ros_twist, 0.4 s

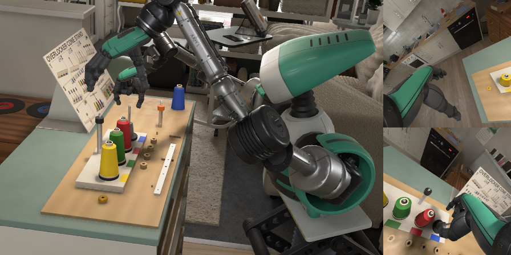R 546 -276 1040, 0 1 -100, 93 -37 0, 32, tips 15 14 124, 15 79 125, 7 43 74, -10 40 66, -22 39 60. L 584 121 1251, 0 0 -100, -100 0 0, 96, tips 15 12 123, 21 -106 124, 4 -106 125, -13 -107 122, -28 -104 102. Base. Camera 602 1126 1627, -17 -89 -43, -99 15 8

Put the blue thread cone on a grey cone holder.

right_twist: {linear: {x: -0.113, y: -0.190, z: -0.018}, angular: {x: 0.00, y: -0.01, z: -0.49}}
right_gripper: {position: 0.032}
right_thumb: {thumb_x: 0.000, thumb_y: 0.000, thumb_z: 0.000}
right_index: {index_x: 0.000, index_y: 0.000, index_z: 0.000}
right_middle: {middle_x: 0.000, middle_y: 0.000, middle_z: 0.000}
right_ring: {ring_x: 0.000, ring_y: 0.000, ring_z: 0.000}
right_little: {little_x: 0.000, little_y: 0.000, little_z: 0.000}
left_twist: {linear: {x: 0.000, y: 0.000, z: 0.000}, angular: {x: 0.00, y: 0.00, z: 0.00}}
left_gripper: {position: 0.096}
left_thumb: {thumb_x: 0.000, thumb_y: 0.000, thumb_z: 0.000}
left_index: {index_x: 0.000, index_y: 0.000, index_z: 0.000}
left_middle: {middle_x: 0.000, middle_y: 0.000, middle_z: 0.000}
left_ring: {ring_x: 0.000, ring_y: 0.000, ring_z: 0.000}
left_little: {little_x: 0.000, little_y: 0.000, little_z: 0.000}
cmd_vel: {linear: {x: 0.000, y: 0.000}, angular: {z: 0.000}}
